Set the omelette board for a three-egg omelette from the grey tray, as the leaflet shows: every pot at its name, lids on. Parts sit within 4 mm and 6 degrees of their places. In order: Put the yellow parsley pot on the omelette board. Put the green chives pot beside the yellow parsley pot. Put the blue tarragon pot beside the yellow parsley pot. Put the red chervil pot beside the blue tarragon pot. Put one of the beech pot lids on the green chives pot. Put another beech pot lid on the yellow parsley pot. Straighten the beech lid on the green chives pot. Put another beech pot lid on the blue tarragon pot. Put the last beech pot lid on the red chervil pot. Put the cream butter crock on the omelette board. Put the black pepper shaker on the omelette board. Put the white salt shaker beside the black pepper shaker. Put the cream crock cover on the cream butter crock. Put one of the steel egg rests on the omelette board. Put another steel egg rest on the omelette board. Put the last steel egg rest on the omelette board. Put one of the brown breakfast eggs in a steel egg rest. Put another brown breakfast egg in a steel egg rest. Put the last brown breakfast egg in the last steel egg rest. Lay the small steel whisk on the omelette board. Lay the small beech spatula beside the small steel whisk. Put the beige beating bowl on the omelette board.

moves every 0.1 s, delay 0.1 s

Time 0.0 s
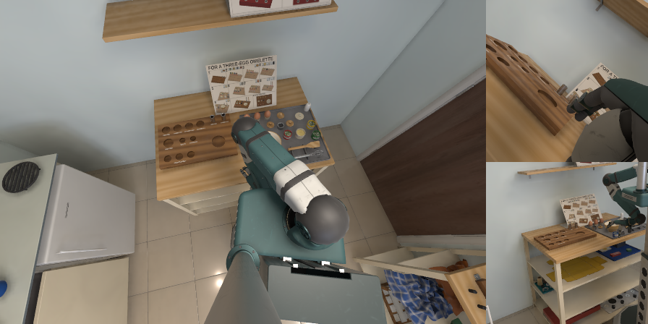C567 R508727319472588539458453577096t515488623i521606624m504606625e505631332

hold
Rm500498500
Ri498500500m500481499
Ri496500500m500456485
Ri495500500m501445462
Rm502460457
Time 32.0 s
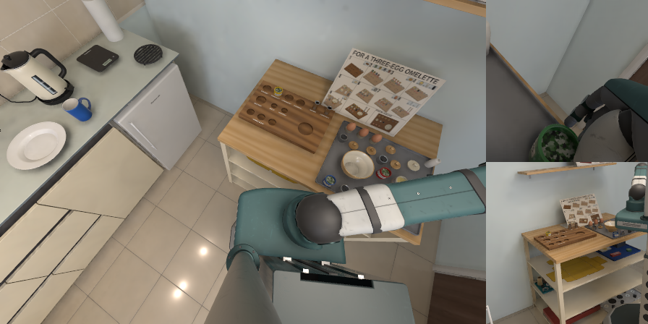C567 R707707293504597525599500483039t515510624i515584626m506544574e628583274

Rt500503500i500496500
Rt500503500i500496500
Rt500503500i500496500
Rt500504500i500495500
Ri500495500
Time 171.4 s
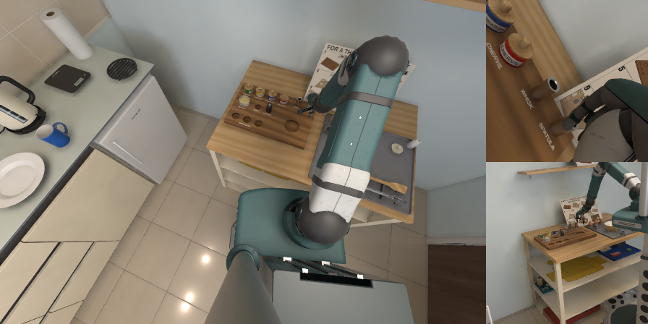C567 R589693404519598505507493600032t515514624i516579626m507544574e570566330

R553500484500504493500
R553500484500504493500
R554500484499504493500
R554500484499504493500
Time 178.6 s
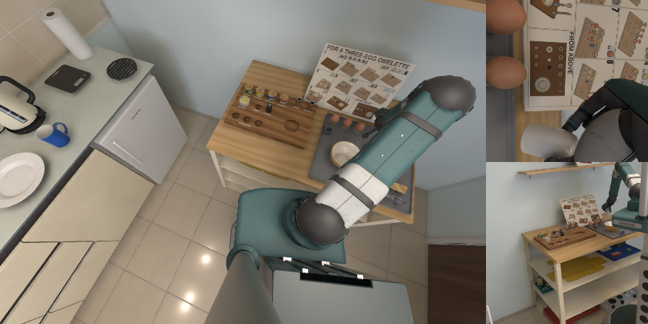C567 R672687380571570499502500600017t515524624i516566625m507545563e603576315

R449499515500492501500
R448499515500492501500
R448499515500491500500
R448499515500491500500
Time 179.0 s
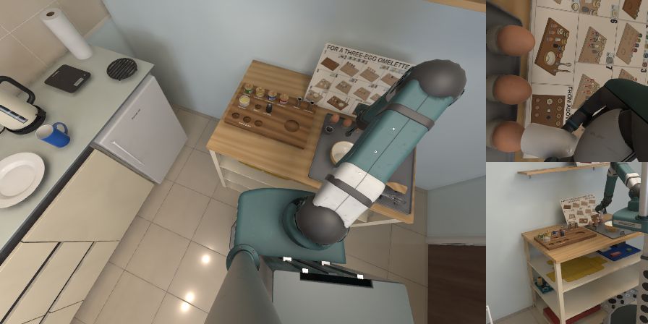C567 R653686386571571507491500600017t515524624i516566625m507545563e595570319

R449499515500491500500
R448499515500491500500
R448498515500490500500
R448499515499490500500
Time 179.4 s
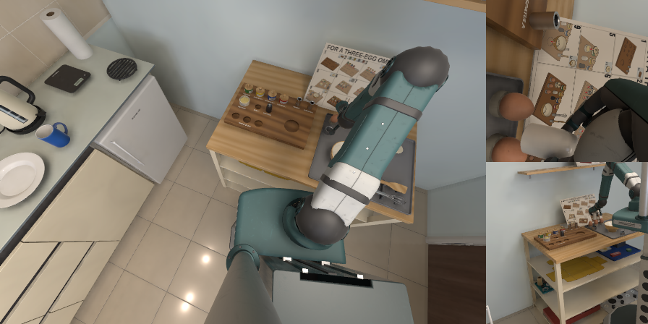C567 R628686393569570518476500597017t515524624i516566625m507545563e585567323

R448499515500490501500
R448498515500490501500
R448498514500490500500
R447499515500489500500
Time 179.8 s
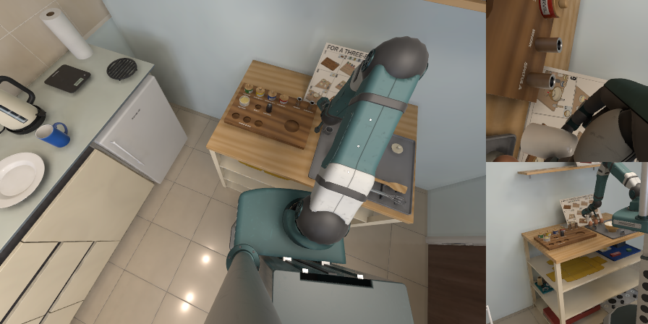C567 R607685399565571527462500592017t515524624i516566625m507545563e575564327

R447499515500490500500
R448499515500490501500
R447499515500490501500
R447498515500489500500
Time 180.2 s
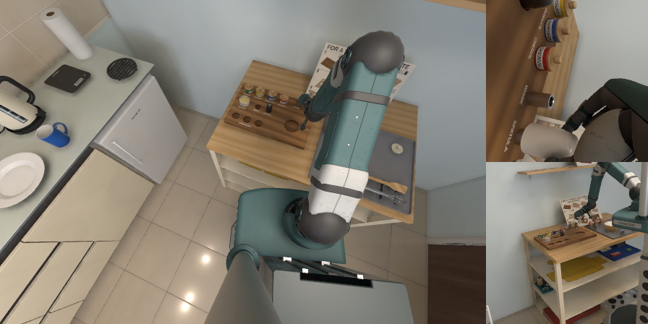C567 R585685406561571537448500585017t515524624i516566625m507545563e565564329

R447498514500489500500
R448499514500490500500
R448499515500490501500
R447498515500490501500
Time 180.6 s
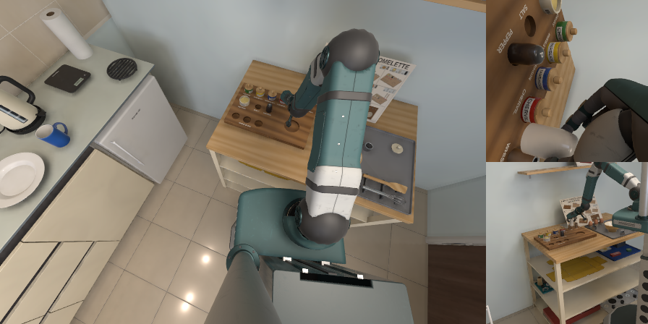C567 R563684412554570545436500577017t515524624i516566625m507545563e554564331

R447499514500490500500
R447499514500490500500
R448502514500491500500
R449507514500491501500
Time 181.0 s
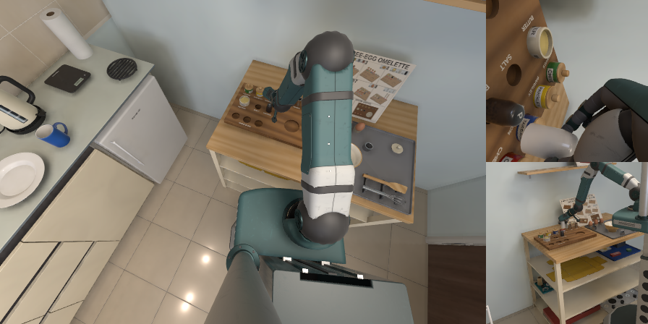C567 R541684419547571553425501567017t515524624i516566625m507545563e544566332

R456517511500493501500
R468525508501495500500
R481527504501497500500
R491521502
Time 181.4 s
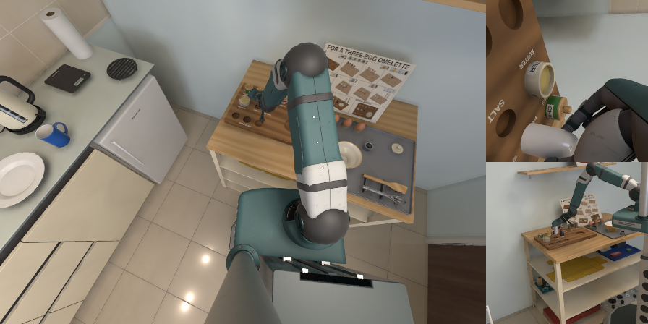C567 R525692423542570557420500559017t515524624i516566625m507545563e536574336

R496513500
R498505499500500500500
hold
hold
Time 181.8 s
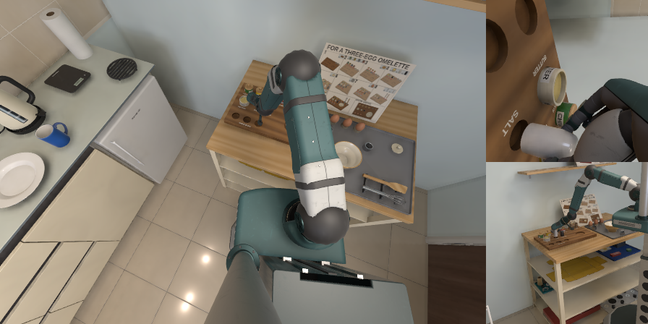C567 R524697424542571557419500559017t515524624i516566625m507545563e534579338

R500500500500500500500
R500501500
R500503500
R500505501
R500506501
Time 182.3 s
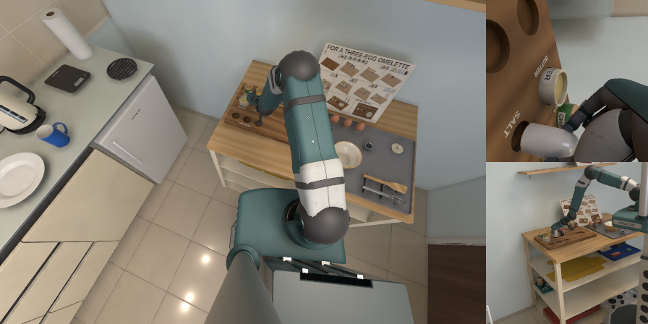C567 R523698424542571557419500559017t515524624i516566625m507545563e534580339

R500506500
R500506500
R500505500
R500505500
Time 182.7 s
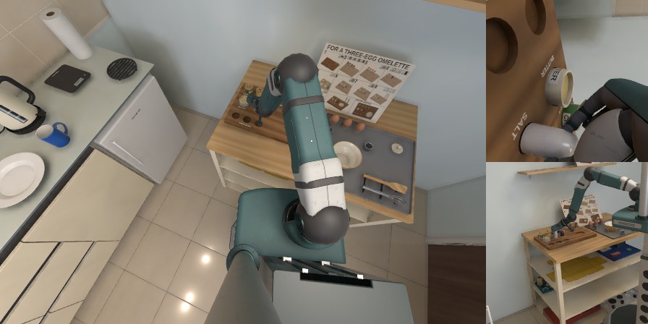C567 R523701424542571557419500559017t515524624i516566625m507545563e534582339

R500506500
R500506499
R500505499
R500503500
